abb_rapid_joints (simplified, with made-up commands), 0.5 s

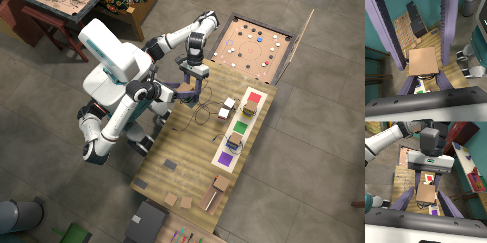R joints 125 19 -69 91 -65 75 -8, 374 109 460, 24 66 -71, 95 -2 30, 79. L joints 120 52 -70 106 -58 89 -27, 396 123 389, 26 -50 -83, -95 0 -30, 52. Torso joints 333. Base. Camera 719 -214 1416, -26 20 -95, 77 64 -7
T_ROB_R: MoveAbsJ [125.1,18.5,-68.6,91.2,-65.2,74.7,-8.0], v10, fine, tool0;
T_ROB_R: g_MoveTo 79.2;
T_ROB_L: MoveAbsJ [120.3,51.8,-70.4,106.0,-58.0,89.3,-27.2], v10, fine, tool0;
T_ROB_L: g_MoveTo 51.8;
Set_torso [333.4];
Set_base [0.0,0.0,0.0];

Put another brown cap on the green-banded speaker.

T_ROB_R: MoveAbsJ [127.4,19.3,-68.4,90.2,-63.6,77.6,-4.9], v40, fine, tool0;
T_ROB_R: g_MoveTo 80.5;
T_ROB_L: MoveAbsJ [120.3,51.7,-70.4,105.8,-57.9,89.4,-27.2], v10, fine, tool0;
T_ROB_L: g_MoveTo 41.7;
